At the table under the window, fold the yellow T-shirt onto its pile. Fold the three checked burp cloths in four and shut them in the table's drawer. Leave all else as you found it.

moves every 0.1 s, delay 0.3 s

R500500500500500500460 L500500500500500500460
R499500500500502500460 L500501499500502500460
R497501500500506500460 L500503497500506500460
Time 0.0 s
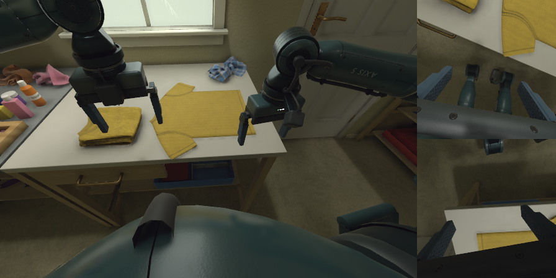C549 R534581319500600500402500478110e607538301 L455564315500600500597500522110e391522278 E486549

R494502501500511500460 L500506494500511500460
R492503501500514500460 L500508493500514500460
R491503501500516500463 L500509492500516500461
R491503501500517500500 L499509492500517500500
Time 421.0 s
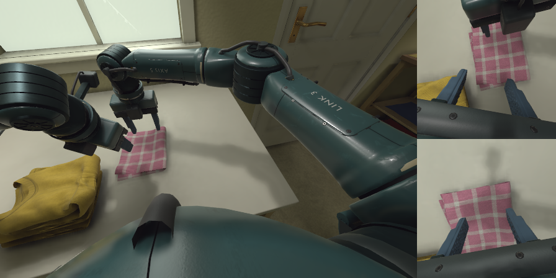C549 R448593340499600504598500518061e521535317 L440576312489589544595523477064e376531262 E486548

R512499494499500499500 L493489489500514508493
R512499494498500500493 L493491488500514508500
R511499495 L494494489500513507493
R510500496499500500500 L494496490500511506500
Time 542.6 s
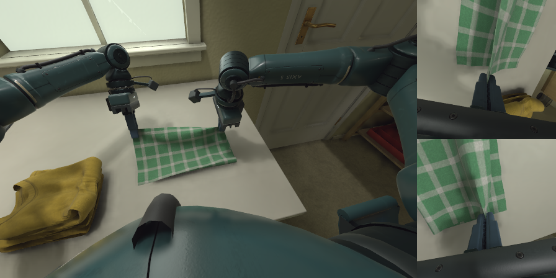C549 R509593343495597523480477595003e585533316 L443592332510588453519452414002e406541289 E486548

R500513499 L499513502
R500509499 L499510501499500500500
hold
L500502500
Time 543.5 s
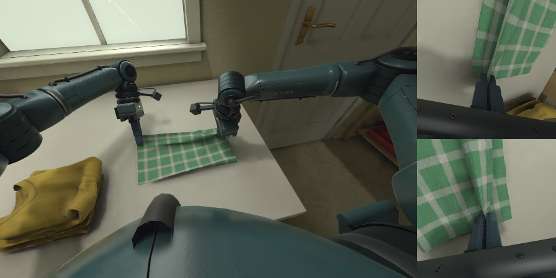C549 R508603344495597526480474594003e585537317 L442602335511585448518447417002e413547292 E486548

R500503500491500498500
R500504501490500498500
R500504501490500498500e491499504
R500503501491500498500
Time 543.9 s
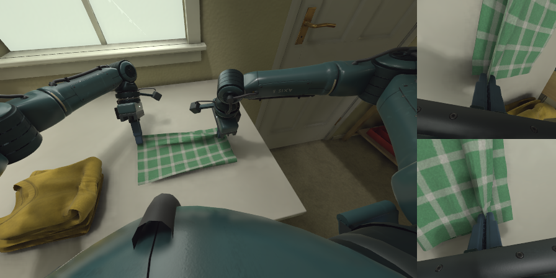C549 R508603344496598520479480596003e584538317 L442602335511585448518447417002e413547292 E486548

R500502500493500498500 L500500500
R500502500495500499500
hold
hold
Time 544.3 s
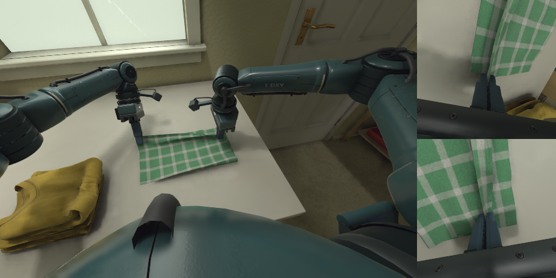C549 R508605344498600506479494598003e581538318 L442603335511585448518447417002e413547292 E486548

hold
hold
hold
hold
R500502500
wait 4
R500502503500500499540
R498502509500500499540
R497501513500500500540
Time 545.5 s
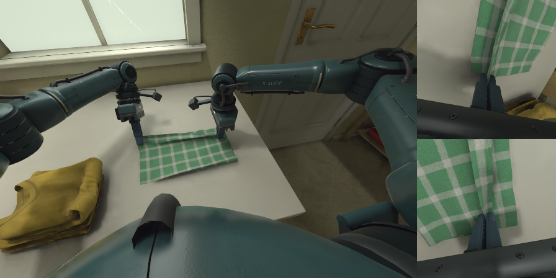C549 R508605344499600503479497598003e580539319 L442603335511585448518447417002e413547292 E486548

R498500512500500500532
R499501508
R499501504
R499500502
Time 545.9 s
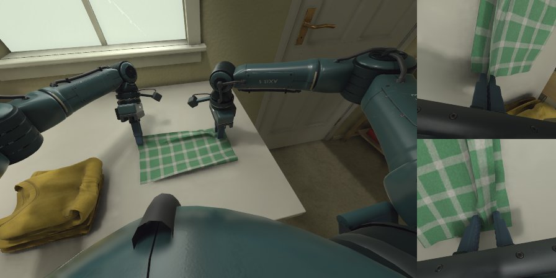C549 R507605348499600502479498598027e578539319 L442603335511585448518447417002e413547292 E486548

hold
R500501500
hold
hold
hold
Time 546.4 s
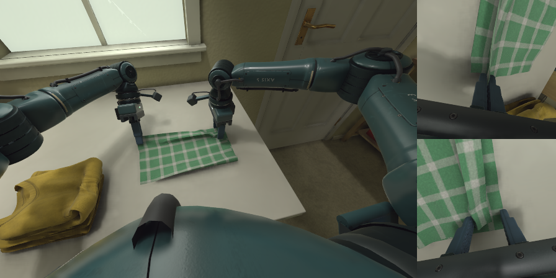C549 R507605349500600502479498598046e576539320 L442603335511585448518447417002e413547292 E486548

L500500500500500500514
hold
hold
hold
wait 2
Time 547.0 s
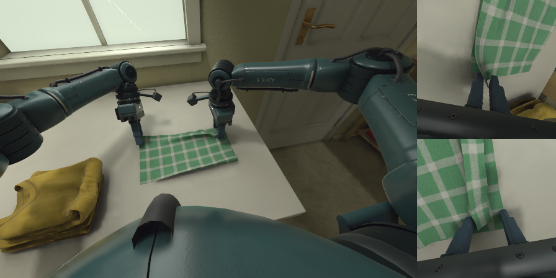C549 R507605349500600502479498598046e577539320 L442603335511585448518447417015e413547292 E486548

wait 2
R500497500 L499500505
R500492500500500501500 L498500511502500500500
R500488498 L497499517504500500500
R500486496 L496497520505500501500
